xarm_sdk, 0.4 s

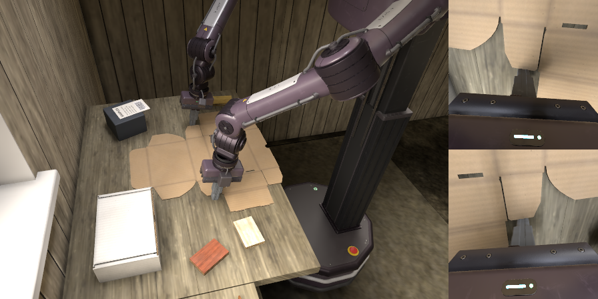R 547 -178 815, 21 -2 -98, 98 2 20, 0. L 545 185 815, 20 3 -98, -98 2 -20, 0. Base. Camera 686 805 1565, -19 -72 -67, -97 25 1
right.set_servo_cartesian([547.4, -178.3, 814.8, 168.2, 1.4, 90.7])
right.set_gripper_position(0)
left.set_servo_cartesian([545.3, 185.2, 814.5, -168.2, 1.8, -90.5])
left.set_gripper_position(0)
base.move(0.0, 0.0, 0.0)

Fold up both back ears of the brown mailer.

right.set_servo_cartesian([545.9, -168.8, 823.1, 172.0, -0.8, 83.8])
left.set_servo_cartesian([543.6, 176.2, 822.5, -171.8, -1.0, -83.5])
left.set_gripper_position(8)
base.move(0.0, 0.1, 0.0)
